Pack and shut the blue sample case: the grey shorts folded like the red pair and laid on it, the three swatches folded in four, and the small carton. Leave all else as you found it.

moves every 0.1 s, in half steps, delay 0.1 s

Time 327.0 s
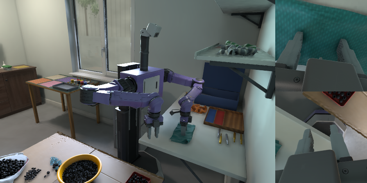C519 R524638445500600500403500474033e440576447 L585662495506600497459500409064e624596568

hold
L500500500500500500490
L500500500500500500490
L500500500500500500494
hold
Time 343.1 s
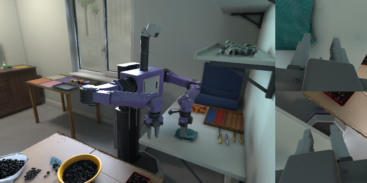C519 R524638445500600500403500474033e440576447 L577649473506600500450502414045e610592547

L512458580502500506508
L510458580502500506500
L510458580502500506507e546478562
L510458580502500506500e540482564
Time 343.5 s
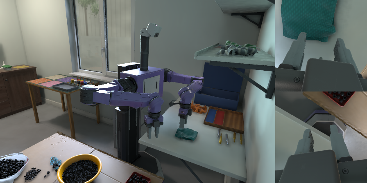C519 R524638445500600500403500474033e440576447 L578642485503600499449501414053e619588558

L511460576
L507474554
L504488528502500501500
hold
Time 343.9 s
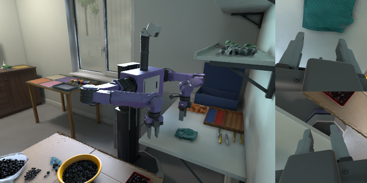C519 R524638446500600500403500474033e440576447 L580635498500600499449499414060e625584568

hold
hold
L519524501494500502495
L538550502490500501490e516546537
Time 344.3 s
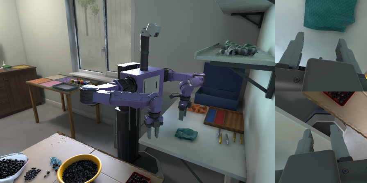C519 R524638445500600500403500474033e440576447 L580635498500600500449500414060e625584569

L552572502486498502500e521564552
L557574503486498502494e514570552
L557572503486500502500
L551572503486500502500
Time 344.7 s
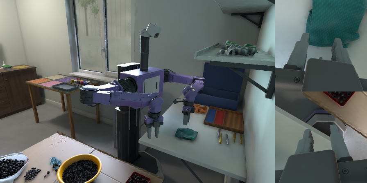C519 R524638445500600500403500474033e440577447 L589647499498600492450492414044e628593576

L534570503
L517564502e498540521
L504546501
L500528500
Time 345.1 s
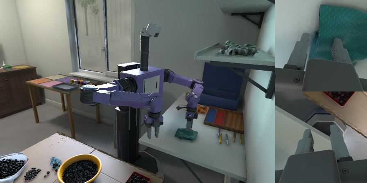C519 R524638445500600500403500474033e440576447 L594659499498599487450488414044e629602583

L499514498
L500510500498500501490
L499508496494500502500
L496504493493500504490
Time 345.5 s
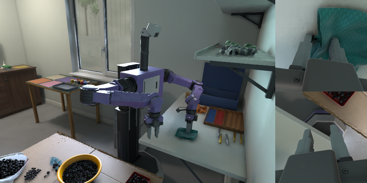C519 R524638445500600500403500474033e440576447 L594662499498599487450487414034e628604583

L495504489491500505500
L492502486489500507490
L491502484488500508500
L491502484488500508492
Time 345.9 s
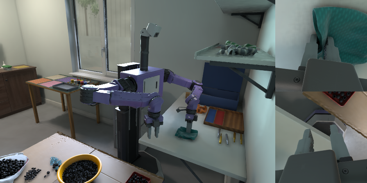C519 R524638446500600499403500474033e440576447 L594662498495598482451482415017e628605585

L492502486488500508492
L493502489489500507495
L496504493493500504500
hold
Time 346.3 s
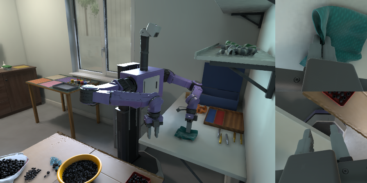C519 R524638446500600500403500474033e440576447 L592661495491596474451473417006e628607587

hold
hold
L500508500500500500490
hold
hold
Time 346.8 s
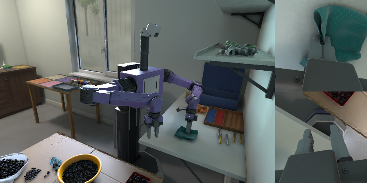C519 R524638446500600500403500474033e440576447 L592661495490596473452471417005e628607588

L499492496508500498500e498498484
L496474495511500495500
L495458489514500492500
L493450489514500492500
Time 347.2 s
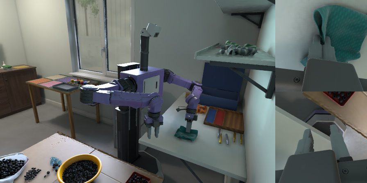C519 R524638446500600500403500474033e440576447 L592660494491597475452474416005e628607586

L493448491512500492500
L493452491512500492500e496464462
L496468495
hold
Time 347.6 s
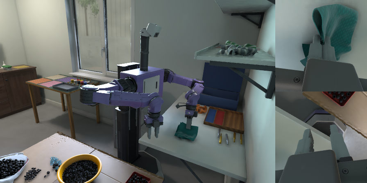C519 R524638445500600500403500474033e440576447 L591651493496598483451483415005e628599578

L500496500
hold
hold
hold
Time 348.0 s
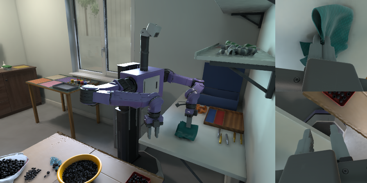C519 R524638445500600500403500474033e440576447 L590649492497599485450485414005e627598577

L505472503507500496500
L508442506514500490500
L512418507517500487500e496426470
L514418513519500485500e494428477
